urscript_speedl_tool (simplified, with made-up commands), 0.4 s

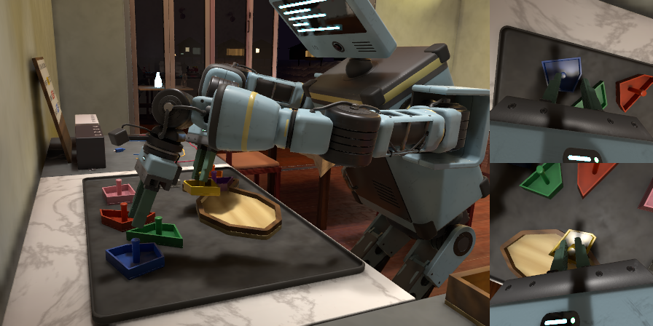R -101 279 968, -23 92 -30, -80 0 59, 15. L -191 287 722, -34 93 -14, -38 0 93, 38. Camera 379, 1 25 97, 100 -2 0

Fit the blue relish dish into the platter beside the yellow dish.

right: speedl(in_tool([-0.004, -0.170, 0.031, 0.18, 0.00, -0.43]), a=5)
right: rq_move(255)
left: speedl(in_tool([0.014, -0.031, 0.027, 0.00, 0.01, 0.00]), a=5)
left: rq_move(168)
